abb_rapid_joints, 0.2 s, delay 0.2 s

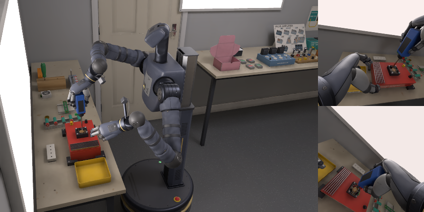R joints 112 -10 -88 75 73 -86 76, 520 182 269, 4 -3 -100, 99 15 4, 36, tips 16 17 124, 20 67 126, 3 67 126, -12 55 121, -28 60 109. L joints 5 41 35 129 76 -91 49, 432 322 198, 18 -70 -69, -97 -25 0, 74, tips 15 -2 124, 24 -91 126, 6 -91 125, -10 -40 67, -22 -39 60. Torso joints 613. Camera 581 1498 1041, -29 -81 -51, -95 30 7
T_ROB_R: MoveAbsJ [111.7,-9.7,-87.9,74.7,72.7,-86.4,75.8], vmax, fine, tool0;
T_ROB_R: g_MoveTo 35.5;
T_ROB_R: Set_thumb [16.2,16.7,124.0];
T_ROB_R: Set_index [19.9,67.1,126.1];
T_ROB_R: Set_middle [3.4,67.4,125.7];
T_ROB_R: Set_ring [-12.3,55.1,120.7];
T_ROB_R: Set_little [-27.6,60.3,109.1];
T_ROB_L: MoveAbsJ [5.0,41.3,35.0,129.3,75.8,-90.8,48.5], vmax, fine, tool0;
T_ROB_L: g_MoveTo 73.9;
T_ROB_L: Set_thumb [15.3,-2.4,123.9];
T_ROB_L: Set_index [23.9,-91.3,125.7];
T_ROB_L: Set_middle [6.2,-91.4,125.3];
T_ROB_L: Set_ring [-9.7,-40.0,66.5];
T_ROB_L: Set_little [-21.6,-39.1,59.9];
Set_torso [612.5];

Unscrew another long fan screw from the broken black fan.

T_ROB_R: MoveAbsJ [109.7,-10.6,-88.8,70.2,71.1,-84.1,72.8], vmax, fine, tool0;
T_ROB_R: g_MoveTo 20.0;
T_ROB_R: Set_thumb [17.7,57.8,110.0];
T_ROB_R: Set_index [19.8,40.1,115.8];
T_ROB_R: Set_middle [4.3,52.9,120.1];
T_ROB_R: Set_ring [-12.4,56.6,121.3];
T_ROB_L: MoveAbsJ [5.0,41.3,35.0,129.2,75.8,-90.7,48.4], vmax, fine, tool0;
T_ROB_L: g_MoveTo 74.0;
T_ROB_L: Set_index [23.8,-91.3,125.9];
T_ROB_L: Set_middle [6.1,-91.4,125.3];
T_ROB_L: Set_little [-21.4,-39.1,60.0];
